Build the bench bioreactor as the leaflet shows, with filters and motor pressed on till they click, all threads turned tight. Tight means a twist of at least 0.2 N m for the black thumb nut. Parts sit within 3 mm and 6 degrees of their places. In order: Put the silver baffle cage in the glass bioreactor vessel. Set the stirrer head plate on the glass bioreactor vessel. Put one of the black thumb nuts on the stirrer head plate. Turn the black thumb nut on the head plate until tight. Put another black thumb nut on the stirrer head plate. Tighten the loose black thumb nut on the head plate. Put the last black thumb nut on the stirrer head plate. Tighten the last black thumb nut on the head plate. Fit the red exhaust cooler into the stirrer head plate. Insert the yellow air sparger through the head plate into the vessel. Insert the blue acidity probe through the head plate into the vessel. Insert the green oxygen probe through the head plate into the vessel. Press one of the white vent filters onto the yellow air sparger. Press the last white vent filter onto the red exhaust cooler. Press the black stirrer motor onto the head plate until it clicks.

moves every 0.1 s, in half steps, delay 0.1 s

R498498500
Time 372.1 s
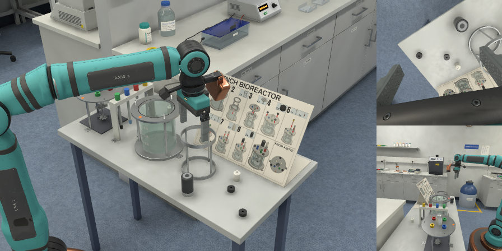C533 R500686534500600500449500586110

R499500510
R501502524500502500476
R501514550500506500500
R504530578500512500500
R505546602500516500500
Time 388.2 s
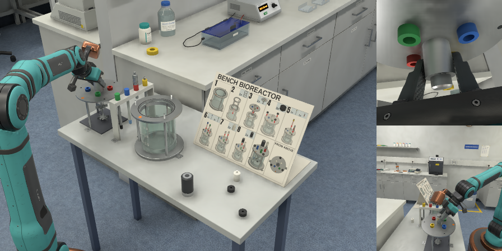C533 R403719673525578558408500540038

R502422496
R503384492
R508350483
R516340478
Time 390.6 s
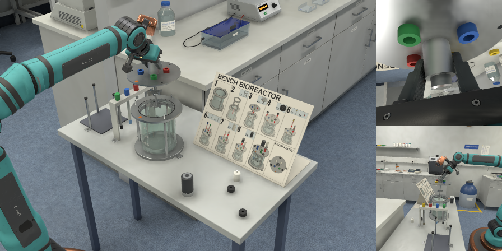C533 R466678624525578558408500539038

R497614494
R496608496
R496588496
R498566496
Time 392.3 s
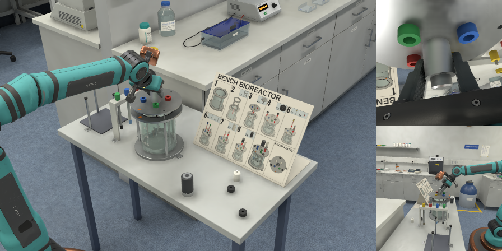C533 R466705624525578558408500539038

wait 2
R500492496
R500494498
R500498498
R498502498
R498506496
R497506494
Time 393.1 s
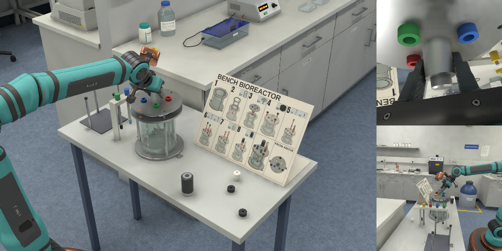C533 R466706624525578558408500540038

R497506494
R498506496
R498506496
R498506496
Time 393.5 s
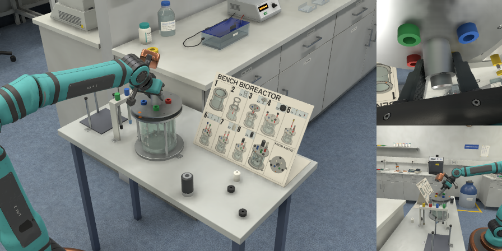C533 R466708624525578558408500540038

R498504496
R498504496
R498504496
hold
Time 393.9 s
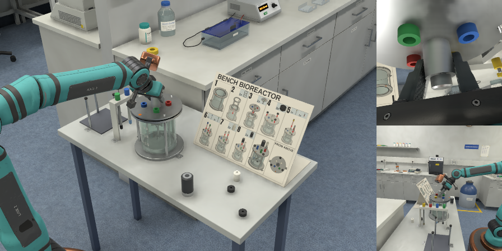C533 R466710624525578558408500540038

R500498496
hold
hold
hold
R500500498500500500514
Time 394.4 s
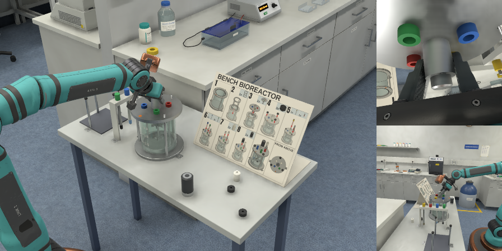C533 R466712624525578558408500539038

hold
hold
hold
R496492496
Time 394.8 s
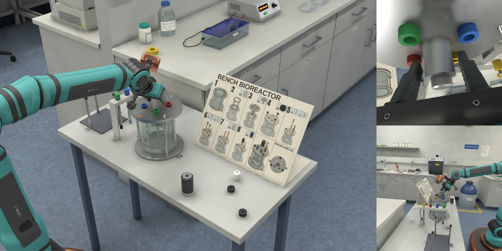C533 R466712624525578558408500539052

R493476489
R492454481498508500500
R493430473494520503500
R497420486490532505494
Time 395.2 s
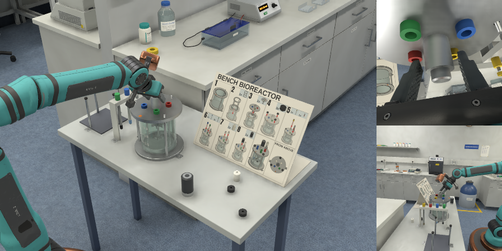C533 R466708622526578557409500541052

R501422510487540507500
R509444547485550512500
R517474583481562514500
R522502606482574518500
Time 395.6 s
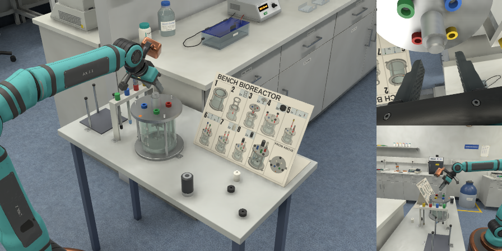C533 R466697624533583545420499560046

R523526620480584522500
R521544620483592526500
R516560615485596530500
R514578607489598531500
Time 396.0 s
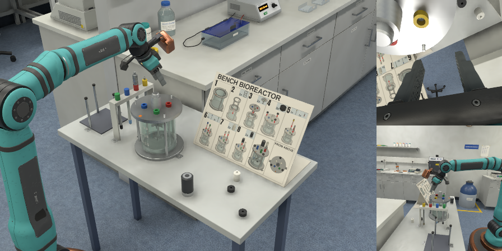C533 R470701643536591519454499589046

R510594595494598535500
R507608582498596534500
R503620566502594534500
R499628550505590532500
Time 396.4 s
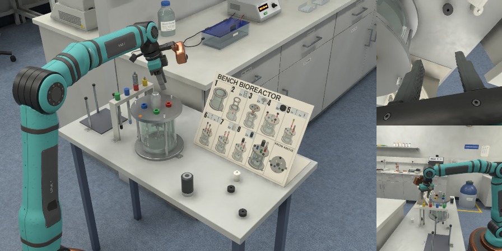C533 R471716658523597500506499600046

R498636538509584529500
R497634526511576527500
R498626516510564521500
R497606506510550517500
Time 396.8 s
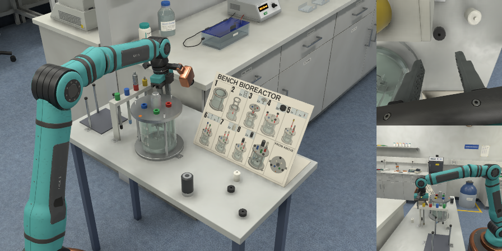C533 R471738665506600497549500587046

R496580502507532509500
R498552498505518506500
hold
hold
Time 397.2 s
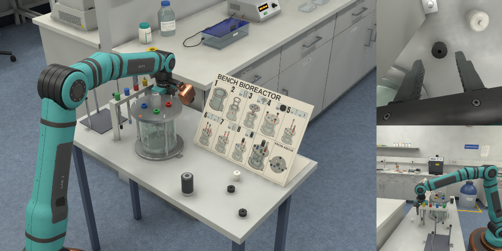C533 R471751665500600500564500577046

hold
hold
R500512498
R500528498
R500544498
